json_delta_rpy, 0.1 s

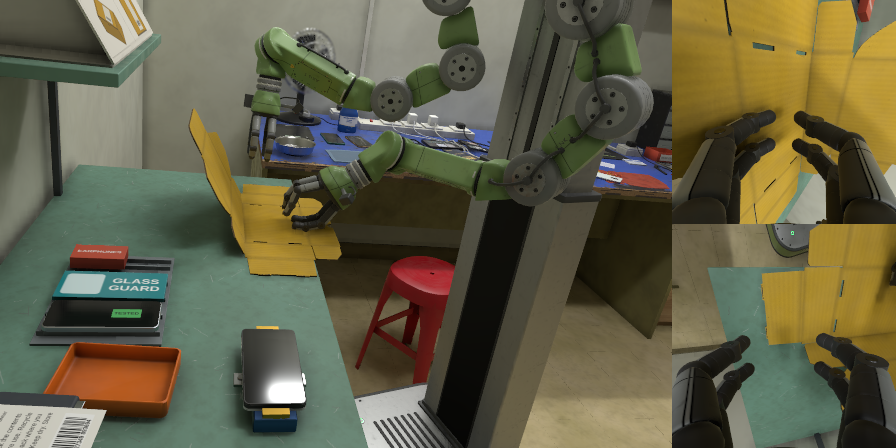R 409 -390 934, 12 15 -98, 26 95 18, 74, tips 18 -45 147, 18 44 147, -18 44 147, -18 -45 147. L 407 -142 871, 74 -24 -63, 61 -17 78, 19, tips 18 18 146, 18 -17 147, -18 -18 146, -18 18 146. Base. Camera 870 924 1336, -44 -82 -38, -90 42 13

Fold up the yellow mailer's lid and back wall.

{"right": {"position": {"x": -0.8, "y": 19.3, "z": -3.4}, "rotation": {"roll": -1.8, "pitch": 0.3, "yaw": 0.1}, "grip": 0.83, "thumb": {"thumb_x": 0.0, "thumb_y": -5.5, "thumb_z": 0.1}, "index": {"index_x": 0.0, "index_y": 5.7, "index_z": 0.1}, "middle": {"middle_x": 0.0, "middle_y": 5.7, "middle_z": 0.1}, "ring": {"ring_x": 0.0, "ring_y": -5.7, "ring_z": 0.1}}, "left": {"position": {"x": -0.2, "y": 0.3, "z": 0.2}, "grip": 0.26}}
